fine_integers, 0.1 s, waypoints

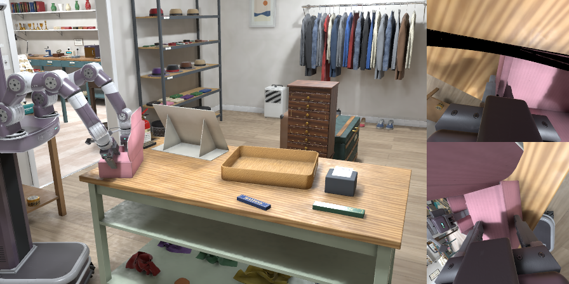R 498 -111 870, 12 58 -81, -4 -81 -59, 70. L 507 119 813, 1 1 -100, -3 -100 -1, 13. Base. Camera 1036 -1930 1514, -3 95 -30, 100 3 -2
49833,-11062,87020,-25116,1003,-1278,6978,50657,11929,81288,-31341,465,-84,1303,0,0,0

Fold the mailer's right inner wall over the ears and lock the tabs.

50129,-10325,85775,-27311,866,-1413,6693,50621,11842,81328,-31460,505,-92,0,-2,2,4
